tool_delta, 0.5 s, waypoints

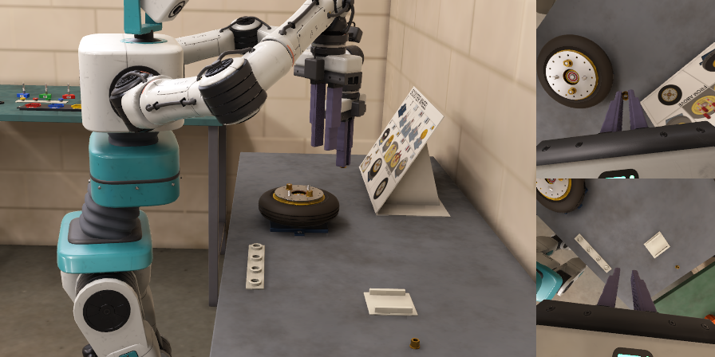R 113 335 1303, 0 100 0, 67 0 -75, 24. L 202 496 1739, 1 100 0, 58 -1 82, 12. Base. Camera 1486, 1 30 95, 100 -2 0

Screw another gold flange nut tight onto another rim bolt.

R500500500 L525425497501501391488 B500500500
